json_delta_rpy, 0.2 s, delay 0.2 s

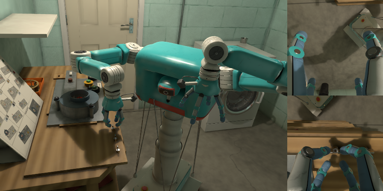R 457 -75 52, 0 0 -100, 100 5 0, 29, tips 0 -22 123, 22 0 123, 0 21 123, -21 0 123. L 394 262 209, 0 0 -100, 0 -100 0, 126, tips 0 73 123, 73 0 123, 0 -73 123, -73 0 123. Base. Camera 1054 435 603, -75 -46 -47, -55 83 6

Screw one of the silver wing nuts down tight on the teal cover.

{"right": {"position": {"x": -0.2, "y": 0.5, "z": -8.1}}}
